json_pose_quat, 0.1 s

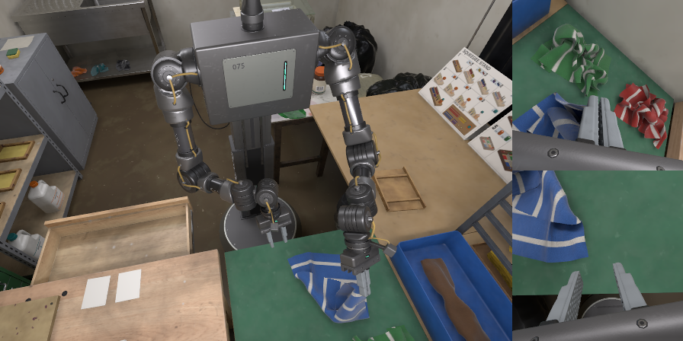R 454 -23 944, 41 8 -91, 12 -99 -3, 40. L 700 156 1047, 72 -2 -69, 28 -91 32, 2. Base. Camera 858 -161 1864, -62 11 -77, 22 97 -4
{"right": {"position": [0.454, -0.023, 0.944], "rotation": [0.030, -0.975, -0.057, -0.213], "gripper": 0.040}, "left": {"position": [0.700, 0.156, 1.047], "rotation": [0.093, 0.899, 0.196, 0.380], "gripper": 0.002}, "base": [0.000, 0.000, 0.000]}

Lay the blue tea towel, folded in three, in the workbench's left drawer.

{"right": {"position": [0.453, -0.009, 0.938], "rotation": [0.011, -0.984, -0.012, -0.176]}, "left": {"position": [0.700, 0.158, 1.026], "rotation": [0.058, 0.922, 0.135, 0.357], "gripper": 0.000}}
